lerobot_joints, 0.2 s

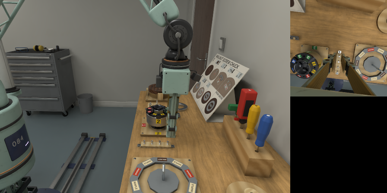R joints 5 41 103 1 37 -4, 799 -63 64, -1 1 -100, -2 -100 -1, 23. Torso joints 153. Camera 731 -645 432, -4 93 -38, 100 5 0
{"j1.pos": 5.0, "j2.pos": 40.7, "j3.pos": 102.5, "j4.pos": 1.1, "j5.pos": 37.3, "j6.pos": -4.4, "grip.pos": 13, "t1.pos": 153.2}

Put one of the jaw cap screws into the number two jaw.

{"j1.pos": 5.0, "j2.pos": 41.6, "j3.pos": 103.3, "j4.pos": -0.1, "j5.pos": 35.0, "j6.pos": -3.5, "grip.pos": 13, "t1.pos": 153.3}
